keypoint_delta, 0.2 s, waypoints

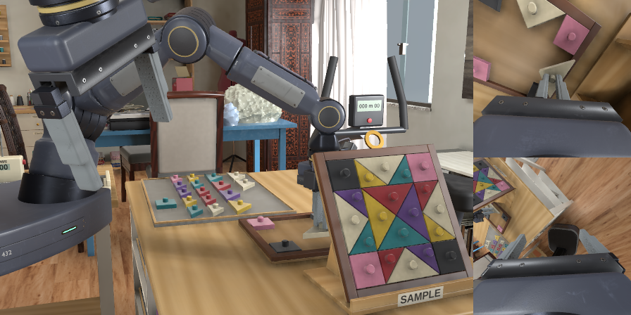R -104 72 463, 19 92 34, -41 39 -82, 110. L 177 330 994, 0 100 1, 61 1 -79, 14. Base. Camera 1197, 0 19 98, 100 1 0

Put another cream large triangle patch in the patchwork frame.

R500500500 L500501499499499504504499496 B500500500
